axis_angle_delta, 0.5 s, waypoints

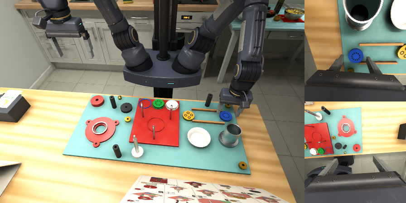R 408 -294 1172, 0 0 -100, 1 -100 0, 110. L 407 320 909, 0 1 -100, -10 -100 0, 69. Base. Camera 912 59 1495, -67 -10 -73, -12 99 -3

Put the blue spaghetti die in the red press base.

right position: 0.0 0.0 0.0
left position: 0.0 -0.1 -2.0
base: 0.0 0.0 0.0
